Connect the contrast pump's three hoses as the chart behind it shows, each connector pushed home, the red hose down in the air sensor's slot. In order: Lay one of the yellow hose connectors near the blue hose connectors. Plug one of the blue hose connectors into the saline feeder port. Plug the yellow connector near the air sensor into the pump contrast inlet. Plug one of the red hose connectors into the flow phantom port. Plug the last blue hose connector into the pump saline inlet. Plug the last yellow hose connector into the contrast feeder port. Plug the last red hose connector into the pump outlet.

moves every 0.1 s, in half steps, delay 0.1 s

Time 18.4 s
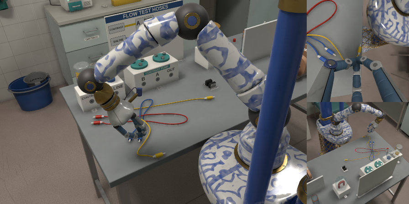C535 R473651427549587498494501400002t500485644i507499648m496499646e517568436

R416458506500578500500t500502501
R428470506500568500500t500505500m502501499
R462486505500538500500t500505500
Rt500505500
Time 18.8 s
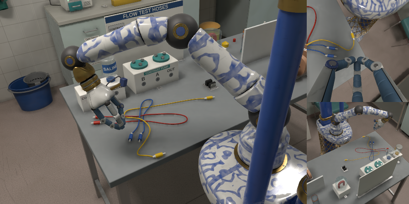C535 R458643428542587475448501415002t500486647i507502648m494501648e511574438

Rt500505500
Rt500491500i500502498m499502499
Rt500487499
Rt500486499
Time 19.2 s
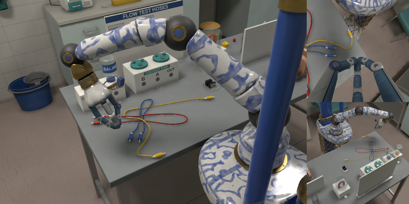C535 R458643428542587474446501416004t500485647i507503648m493503647e511574438

Rt500484500
hold
hold
Rt500498500
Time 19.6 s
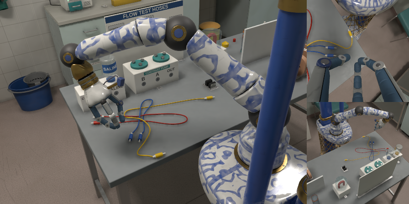C535 R458643428542587474446501416016t500468647i508504647m493503647e511574438

hold
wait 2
R508504496500492500500
R516512492500484500500
R526522491500474500500
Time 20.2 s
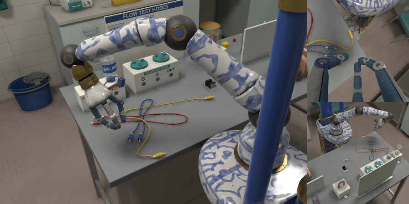C535 R459644427543587476451501413018t500466647i508504647m493504647e512574438

R534528487500466500500
R538530485500462500500
R540530485500462500500
R540534487500462498500
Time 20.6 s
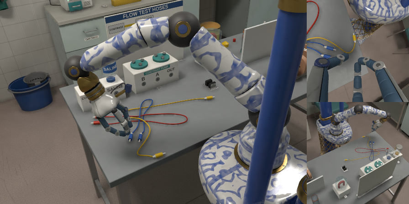C535 R467651425548587488475501403018t500466647i508504647m493504647e514570436

R540538487500462498500
R538540487498464500500
R540542487498462500500
R538540487500462500500
